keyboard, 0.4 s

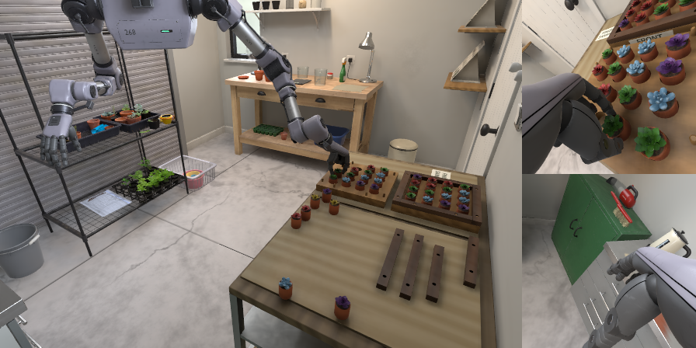R -659 408 941, -1 100 0, 5 0 -100, 96, tips 15 -12 123, 26 105 124, 5 106 125, -16 106 122, -40 102 103. L 296 565 1087, 0 100 0, -95 0 -30, 16, tips 15 -25 124, 22 -67 125, 5 -45 63, -12 -43 56, -28 -40 51. Base. Camera 622, -1 46 89, 100 2 0

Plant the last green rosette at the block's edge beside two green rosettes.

L> f2 x15
